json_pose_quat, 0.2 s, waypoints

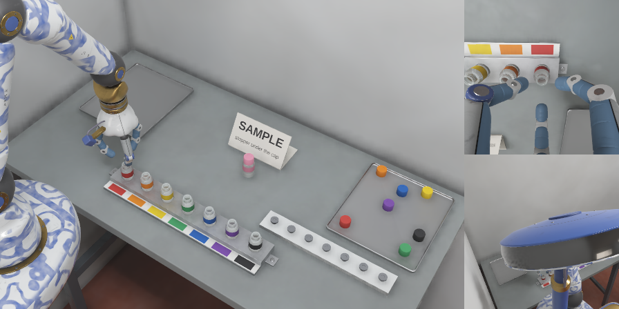R 393 -18 101, 0 0 -100, 50 87 0, 42, tips 0 -28 146, 25 15 146, -25 14 146. Base. Camera -286 -793 1134, 57 39 -72, 56 -83 0
{"arm": {"position": [0.393, -0.018, 0.101], "rotation": [0.000, 0.259, 0.966, -0.002], "gripper": 0.042, "thumb": [0.000, -0.028, 0.146], "index": [0.025, 0.015, 0.146], "middle": [-0.025, 0.014, 0.146]}, "base": [0.000, 0.000, 0.000]}

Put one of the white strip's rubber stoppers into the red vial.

{"arm": {"position": [0.393, -0.019, 0.101], "rotation": [0.000, 0.259, 0.966, -0.001]}, "base": [0.001, -0.012, 0.000]}
